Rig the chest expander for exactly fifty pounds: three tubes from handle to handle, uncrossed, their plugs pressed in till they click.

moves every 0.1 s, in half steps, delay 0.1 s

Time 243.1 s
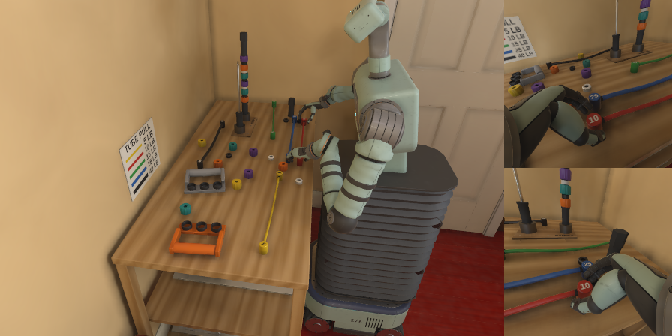C533 R568688645455581461434500575042t512513604i518566605m503567605e673637626 L551688551509581558599500485041t512487604i518434605m504434605e573683454

Lm500505500
Rt500504500i500495500m500496500 Lt500496500i500504500m500505500
Rt500504500i500495500m500496500 Lt500496500i500504500m500505500
Rt500504500i500495500m500496500 Lt500496500i500504500m500505500
Rt500504500i500495500m500496500 Lt500496500i500504500m500505500
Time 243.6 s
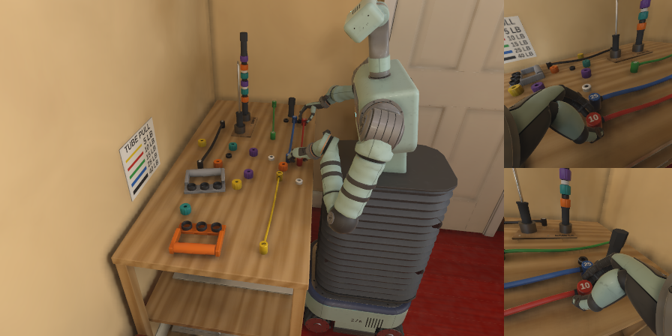C533 R568688645455581461434500575029t512519604i518559605m503561605e673637626 L551688551509581558599500485028t512481604i518441605m504441605e573683454

Rt500504500i500495500m500496500 Lt500496500i500504500m500505500
Rt500504500i500495500m500496500 Lt500496500i500504500m500505500
Rt500504500i500495500m500496500 Lt500496500i500504500m500505500
Rt500499500i500499500m500496501 Lt500501500i500502500m500500499
Rt500499500m500498501 Lt501492498i500503499m500502499
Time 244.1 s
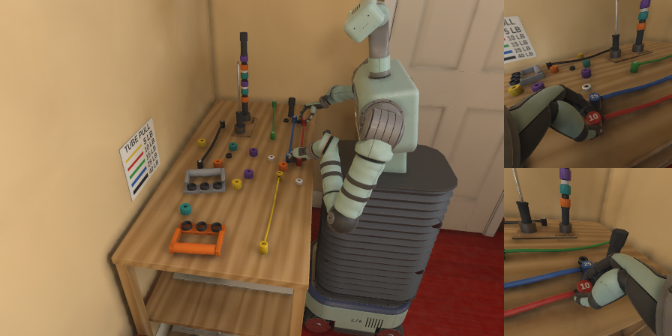C533 R568688645455581461434500575021t513522605i518554606m503556605e673637626 L551688551509581558599500485021t513479605i518445605m504446606e573683454

Rt501508498i500494498m500499499 Lt501484496i500508498m500504498
Rt502517495i499489497m500498498 Lt502478493i499511496m500507498
Rm500497498 Li499512496m500507497
Rt501515496 Li499513496m500509497
Ri500490496m501495498
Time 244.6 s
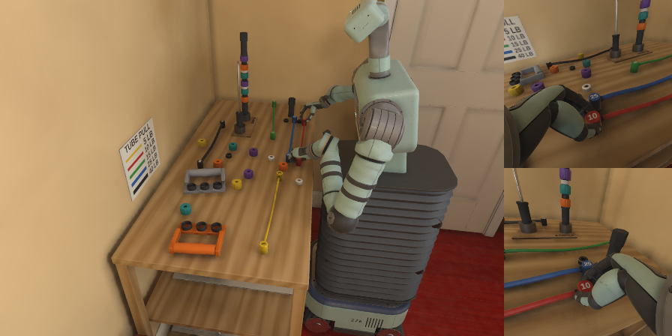C533 R568688645455581461434500575018t513524604i517553606m503556605e673637626 L551688551509581558599500485018t513476604i517445605m503446605e573683454

Ri500489496
Rt502516495 Lm501508497
R502494498i499489496m500495499 L500496498
R502484498t502517495 L500484498e495498505
R498470498 L500472498e496500511
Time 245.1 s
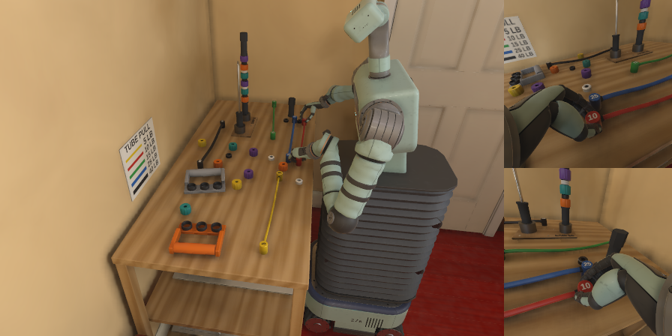C533 R568687645455581461434500575018t512524604i518552605m503555605e673636626 L551686551509581558599500485018t513477604i518445605m503446605e573683454

R479456494t502518495i499488496 L491460494e495500513
R458448485 L478454485500498500500e493500513
R438452475t502519494i500487496m500494498 L462464474500494500500e490498500
R424462464498502500500t502521493i500486495 L450478465500492498500e487496485
R419468457498504500500m500493498 L446486456502490498500e485492473
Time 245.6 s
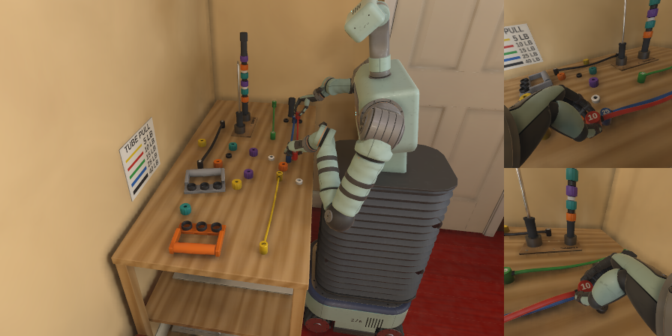C533 R555676640456581461435501576017t513524604i518552605m503555605e664640634 L543678546508581558599499488018t513477604i518445605m503446605e571682455

R418474453i499486495 L443490448502486498500e487490463
R420478449498504498500 L440492443500486498500e488486459
R423480446 L440492441501486496500e488484457
R426482444498504500500 L437494436501484496500e489484455
R426484440496504499500 L436496434500482498500e491482455
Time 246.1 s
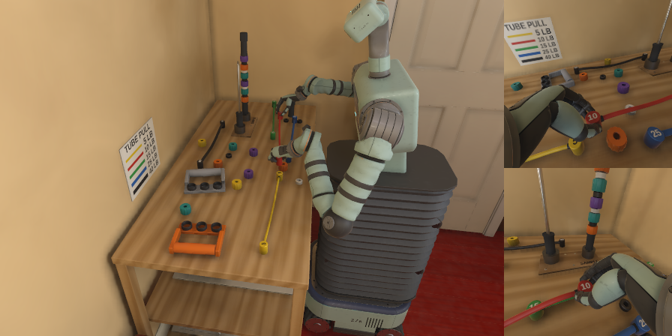C533 R532671626455581462438503578017t512524604i519552605m503555605e637651643 L525676531503580560600496502018t513477604i518445605m503446605e567678443

R427486438496504499500 L434496434500482498500e490480457
R427488438496504499500 L432494433503482496500e489480461
R427488436496504497500 L431492435503480496500e488480467
R429488439498504498500 L431490437501480496500
R426486440498506500500 L428488443501480496500
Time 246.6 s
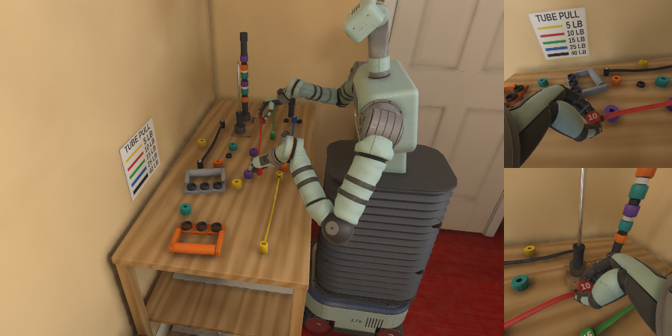C533 R511668609455581461441506581017t512524604i519552605m503555605e606659641 L505675513495579561598491519018t513477604i518445605m503446605e564673433

R424486442496506499500 L427486449501478496500
R423486448496504499500 L427480459501478496500
R419484455496504499500 L426476471500480498500
R416480463496504499500 L428472483500484498500
R417478469498504500500 L432470492500486498500
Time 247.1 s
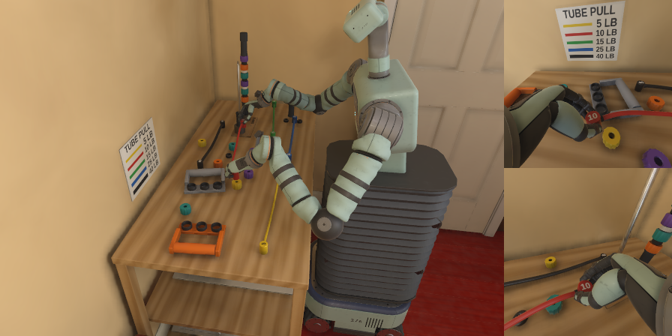C533 R488665595455580461445510583017t512524604i519552605m503555605e578661628 L484670503487579560592487537018t513477604i518445605m503446605e553668434

R427480475 L444474497500490498500
R441482480 L456478497500494500500
R460486486 L471482494
R477490491 L483488493
R491492496 L493494494
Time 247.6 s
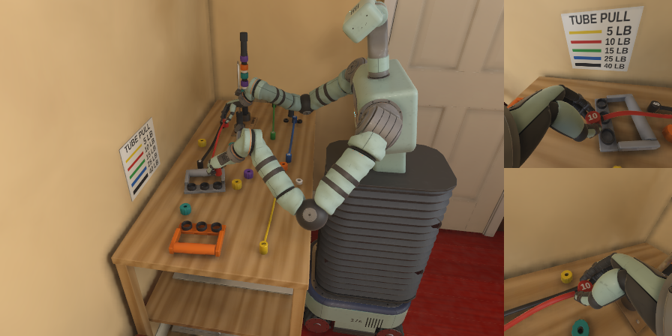C533 R472662590455580461446510584017t512524604i519552605m503555605e565656620 L472666502485579559590486541018t513477604i518445605m503446605e546664438

hold
hold
Lt500481493i499513495
hold
hold
L504496503
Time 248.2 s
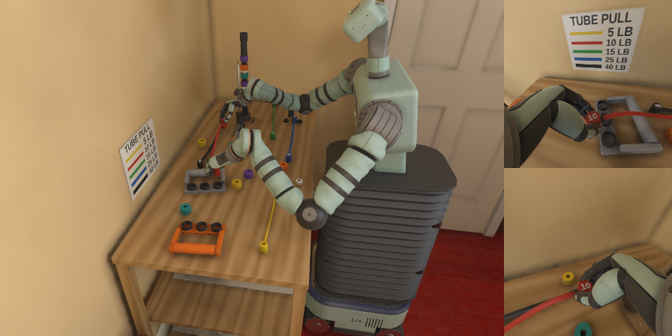C533 R472661590455580461446510584017t512524604i519552605m503555605e564656620 L471666501485579559590486541018t511477604i517446605m503446605e546664438

R504498501
hold
Lt503480494i500512496
R502496500 L502496500
hold
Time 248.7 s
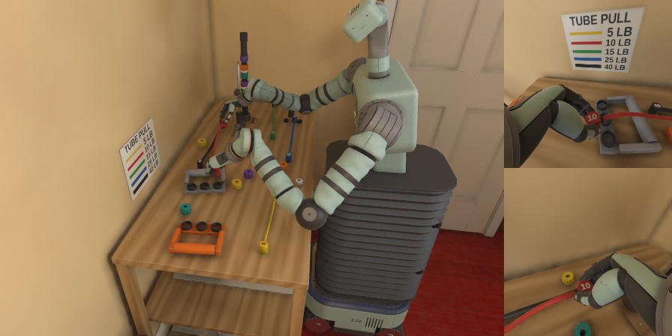C533 R472662590455580461446510584017t512524604i519552605m503555605e565656620 L472666502485579559590486541018t511477604i517446605m503447605e546664438

B500503500
B500511500
B500522500
B500534500
B500545499
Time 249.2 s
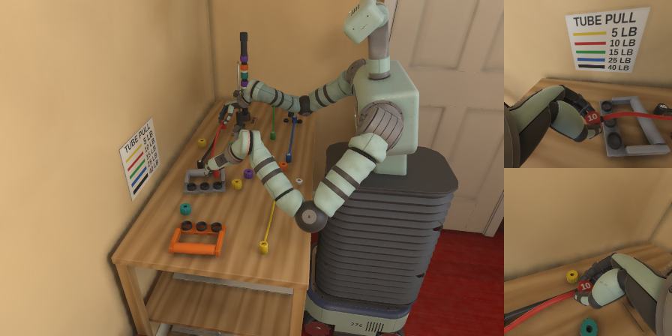C533 R471662582454580461446511584017t512524604i519552605m503555605e563656611 L470666494485580559590487541018t512477604i518446605m503447605e544664429

B499553499
B499558500
B500561500
B500563499
B499562499
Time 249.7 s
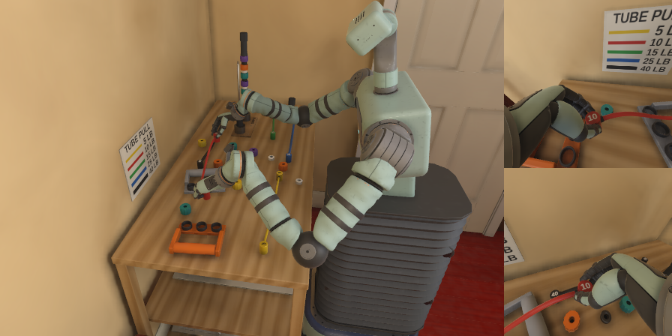C533 R465662550454580461447510584017t512524604i519552605m503555605e558656579 L465666461485579559590486541018t512477604i518446605m503447605e538664397

B499559500
B500553500
R504496503498500500500 B500545500
B500536500
B500525500
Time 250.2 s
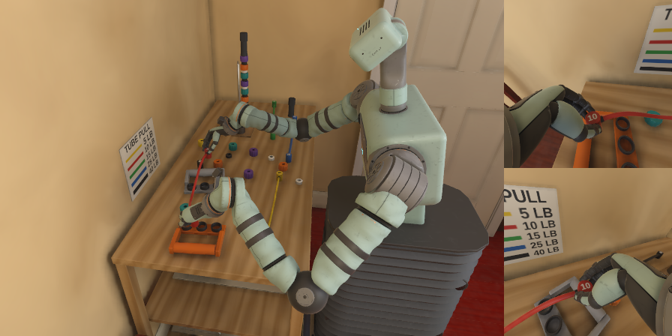C533 R461661522455580461447511584017t512524604i519552605m503555605e554656552 L460666433485579559590486541018t512477604i518446605m503447605e534664370

B500513500
hold
hold
hold
hold
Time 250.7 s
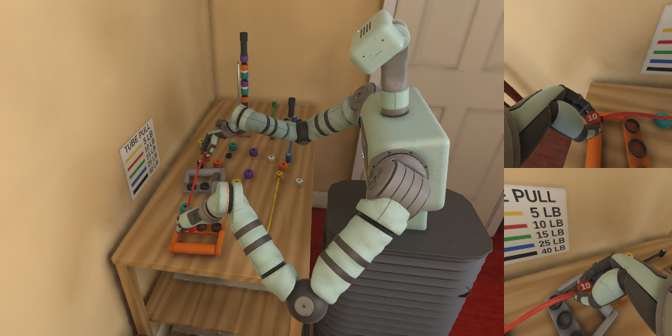C533 R460662520455580461447511584017t512524604i519552605m503555605e553656549 L459666431485579559590486541018t512477604i518446605m503447605e533664367

hold
Lt504480493
hold
hold
hold
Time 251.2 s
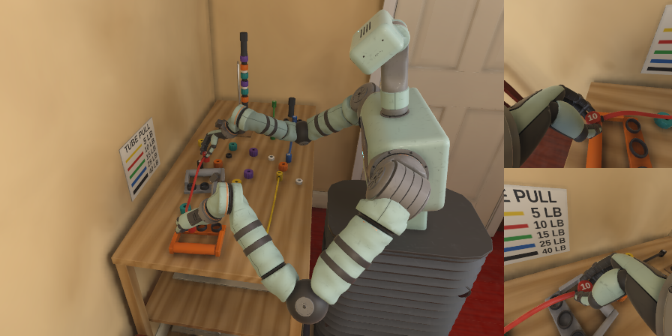C533 R460662519455580461447511584017t512524604i519552605m503555605e553656549 L459666431485579559590486541018t513477604i518446605m503447605e533664367

hold
R489494502 L493492503
R476490505498502500500 L482484509500496500500
R457482510496506497500 L471474514501486496500
R442478515493512496500 L460466518501478494500
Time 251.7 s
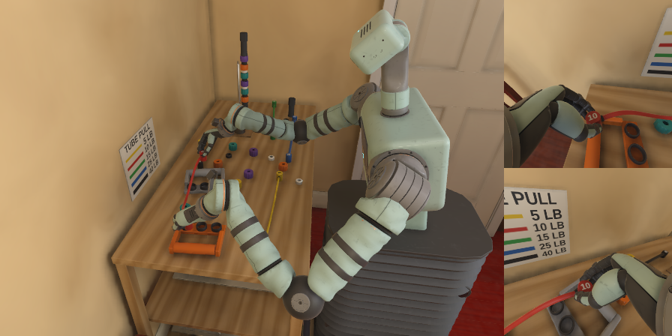C533 R455660520455580461449513585017t512524604i519552605m503555605e549653547 L455663433484579559588485545018t513477604i518446605m503447605e529662371

R436478514491516496500 L455464522503474495500t501480494
R437484508491516494500 L456472526504472493500
R457510491495512497500 L470500539501478494500
R479538473496506499500 L487532553500488498500
R504558462 L505554554500494500500
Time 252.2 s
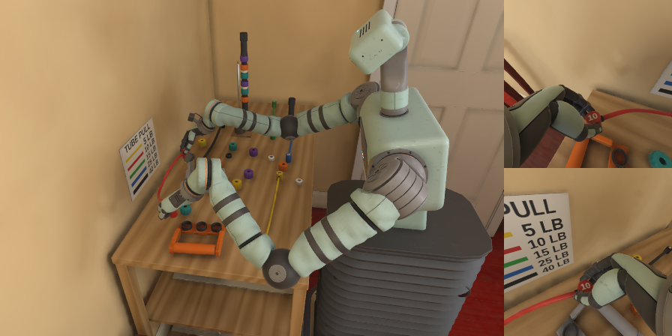C533 R440662520454579460459521589017t512524604i519552605m503555605e539647538 L445662442477580556576479562018t513477604i518446605m503447605e521658386

R521566455e515532485 L516564550
R527562458e516530489 L520562543
R523550466 L518550534
R515534475 L514534523
R509520486 L509520514
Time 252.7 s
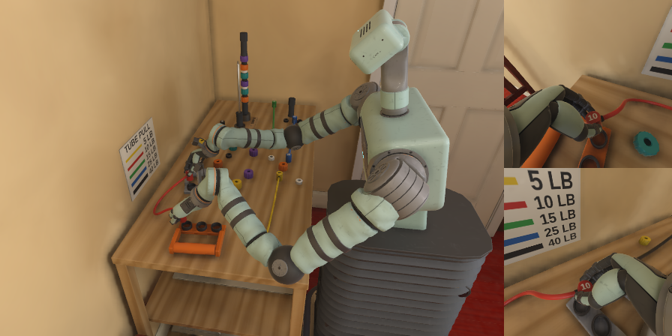C533 R445678510453579460459521589017t512524604i519552605m503555605e543655535 L449678453476580556575479562018t513477604i518446605m503447605e525663391

R507508493 L505508507
hold
R502496498
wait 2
R502496500
hold
L500496498
hold
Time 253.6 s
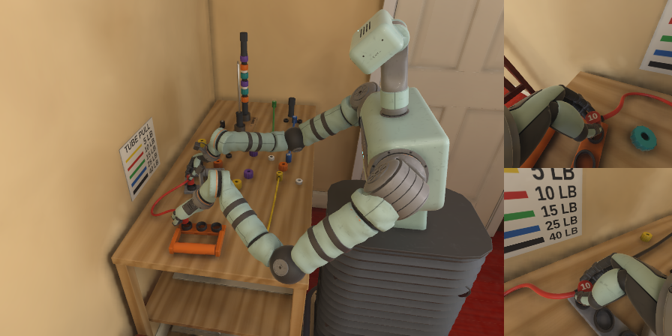C533 R446679509454579460459521589017t512524604i519552605m503555605e544655534 L449679454476579556575479562018t513477604i518446605m503447605e525663392

L502496498
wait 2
L504498501
R504500501 L506502501
R504502501 L508504502t500480493
R502502500 L508504502e499500494
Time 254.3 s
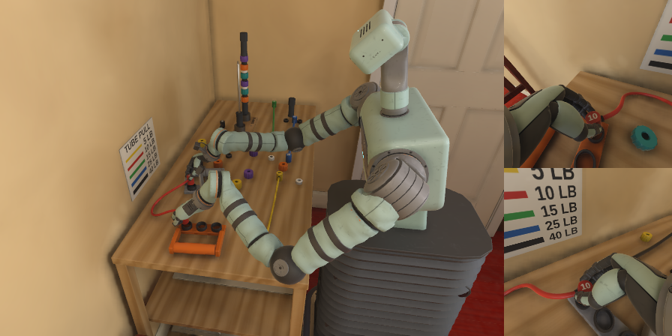C533 R446680509454579460459521589017t512524604i519552605m503555605e544656534 L449680454476579556575479562018t513477604i518446605m503447605e526664392

R502502500 L506506499
R502504498 L504506499
R502506500 L502506498500500502500
R502504502504500503500 L500506498499500504500
R502502500509500504500 L500504498494500507500
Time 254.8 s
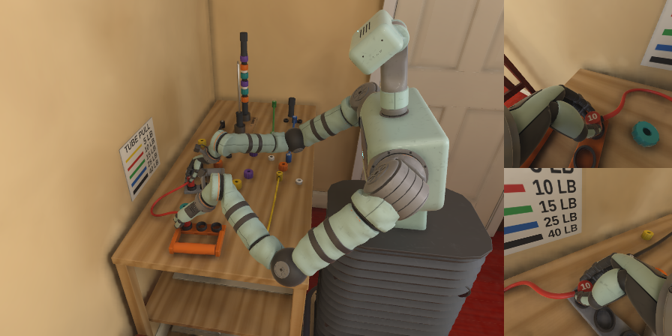C533 R446682509453579460459521589017t512524604i519552605m503555605e544656534 L450683454475579556575480562018t512477604i518446605m503447605e526664390

R505502497517500507500 L504502501487500514500
R506504493522500511500 L507504504484500519500
R506504491522500511500 L509504506486500520500
R506502491515500507500 L507502506489500514500
R505500495507500504500 L505502503
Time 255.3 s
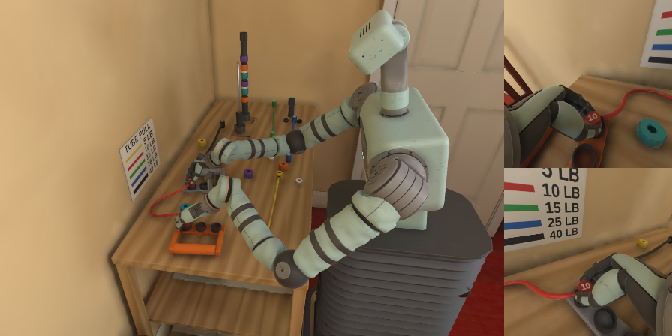C533 R446684508447581474458502591017t512524604i519552605m503555605e545658533 L450685455464581546577498564018t512477604i518446605m503447605e528666391

R502500498
hold
hold
L502496500500500500500
hold
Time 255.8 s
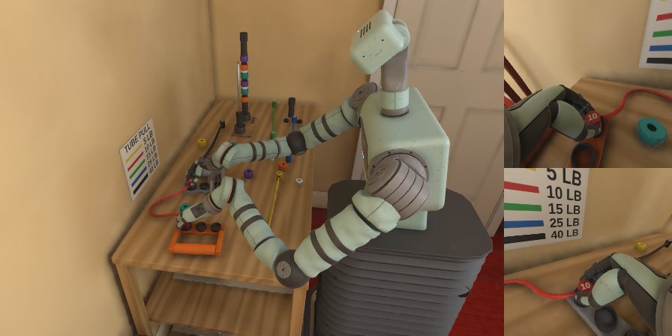C533 R446684508447581476458500591017t512524604i519552605m503555605e545658532 L451685455462581545577500564018t512477604i518446605m503446605e528666391

hold
Lt503480494
hold
hold
hold
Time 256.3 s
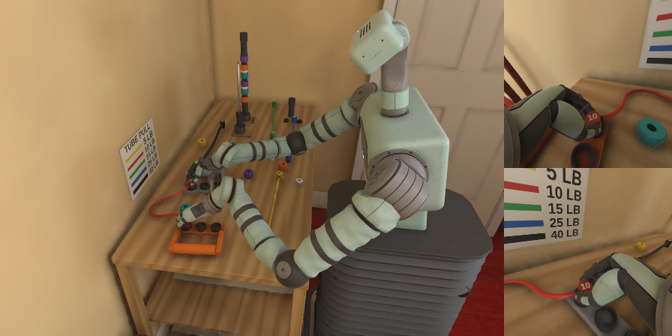C533 R446684508447581476458500591017t513524604i519552605m503555605e545658532 L451685455462581545577500564018t512477604i518446605m503446605e528666391

hold
Ri498485495 Lt502481494
Rt502518494i498488496m501494498 Lt501491498i500506499m500504499
Rt501508498i499497498m501499499 Lt500501500i500499500m500499500
Rt500497500i500506500m501504500
Rt500494500i500509500m500506500 Lt500502500i500499500m500498500
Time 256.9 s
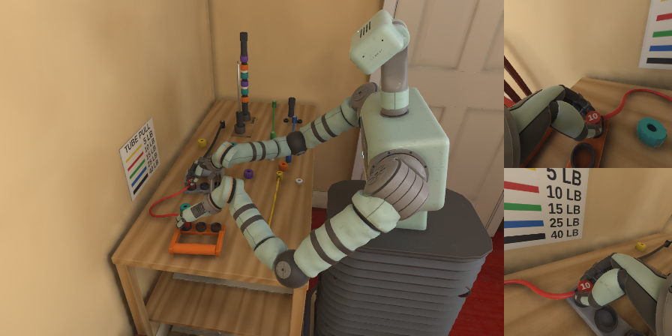C533 R446684508447581476458500591020t513523604i518554605m504557605e545658532 L451685455462581545577500564021t512478605i518444605m503445606e528666391

Rt500493500i500509500m500506500 Lt500502500i500498500m500498500
Rt500494500i500506500 Lt500503500i500497500m500497500
Rt500497500i500502500m500501500 Lt500504500i500494500m500494500
Rt500499500i500499500 Li500496500m500495500
Rt500501500m500499500 Lt500502500i500498500m500497500
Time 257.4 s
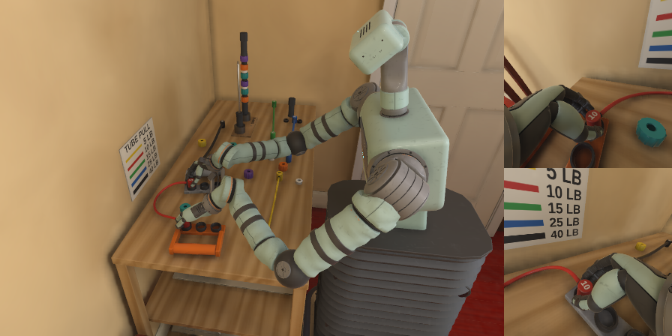C533 R446684508447581476458500591033t513517604i518562606m504562605e545658532 L451685455462581545577500564030t512482605i518439605m503440606e528666391

Rt500501500
R502490500 L502490498
R502478500 L502478498
R502468498 L504468501
R503466495 L504462503
